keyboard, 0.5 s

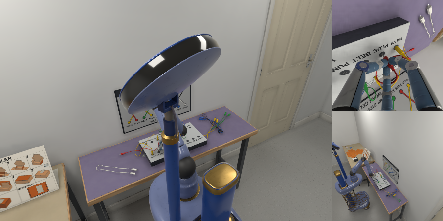R -108 1072 1088, -61 77 19, -75 -64 16, 7, tips 0 -9 144, 12 4 146, -12 4 146. Base. Camera 1157, -3 57 82, 100 6 0

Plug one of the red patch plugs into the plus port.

> f5 x7
